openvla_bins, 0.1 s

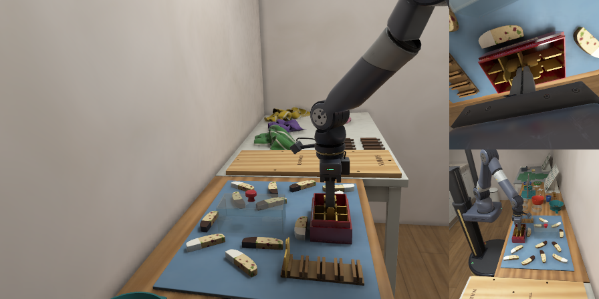R 265 131 876, 9 96 28, 26 -29 92, 2. Base. Camera 463, -8 -96 -27

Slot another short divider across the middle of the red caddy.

128 128 128 128 128 128 0 128 128 128
